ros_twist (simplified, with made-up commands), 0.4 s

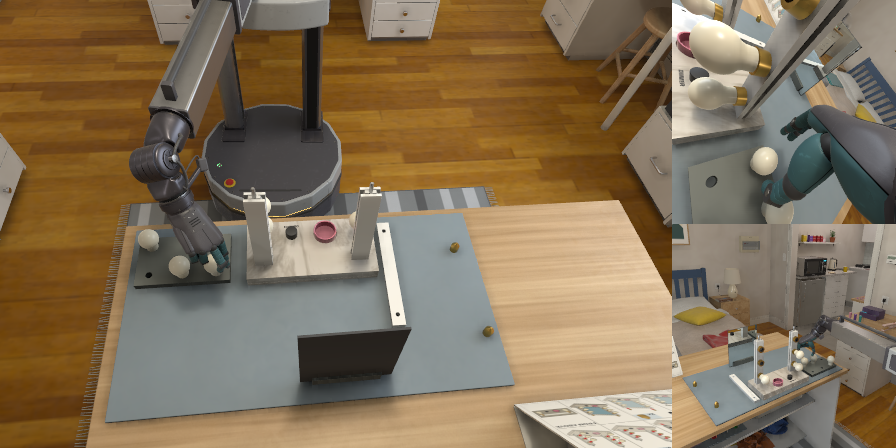R 903 -58 108, -1 -8 -100, 73 68 -6, 71, tips 15 5 122, 24 91 123, 7 90 123, -8 32 78, -18 32 70. Base. Camera 1414 148 973, -56 6 -83, 4 100 5

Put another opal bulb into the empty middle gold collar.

twist: {linear: {x: 0.002, y: 0.004, z: -0.106}, angular: {x: -0.02, y: -0.02, z: 0.00}}
gripper: {position: 0.058}
thumb: {thumb_x: 0.000, thumb_y: 0.013, thumb_z: 0.000}
index: {index_x: 0.000, index_y: -0.025, index_z: 0.000}
middle: {middle_x: 0.000, middle_y: -0.019, middle_z: 0.000}
ring: {ring_x: 0.000, ring_y: 0.000, ring_z: 0.000}
little: {little_x: 0.000, little_y: 0.000, little_z: 0.000}
cmd_vel: {linear: {x: 0.000, y: 0.000}, angular: {z: 0.000}}
